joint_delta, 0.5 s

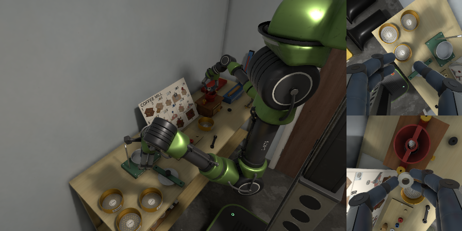R joints 22 11 96 30 -71 124, 599 -377 1026, 18 -10 -98, -86 -49 -10, 17, tips 0 -17 145, 12 17 146, -12 17 146. L joints 42 -5 138 45 -104 115, 401 396 1157, 26 15 -95, 75 -65 10, 30, tips 0 24 146, 12 -23 147, -12 -23 147. Torso joints 791. Base. Camera -14 707 1765, 51 -59 -62, -76 -65 -1

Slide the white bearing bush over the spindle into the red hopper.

R512585435384479730485t500508497i500492498m500492497 L500500500500500500501t500500500i500500500m500500500 B500500500
